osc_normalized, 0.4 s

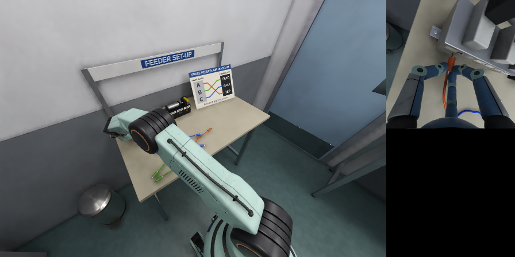R 719 168 48, 49 -18 -85, -13 -98 13, 7, tips 0 -14 145, 4 9 144, -7 8 144. Base. Camera 37 163 682, 57 -41 -71, -58 -81 0

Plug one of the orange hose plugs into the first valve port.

[0.077, 0.000, 0.003, 0.000, 0.000, 0.000, 0.76, 0.000, -0.040, 0.036, 0.041, 0.020, 0.056, -0.043, 0.026, 0.050, 0.000, 0.000, 0.000]
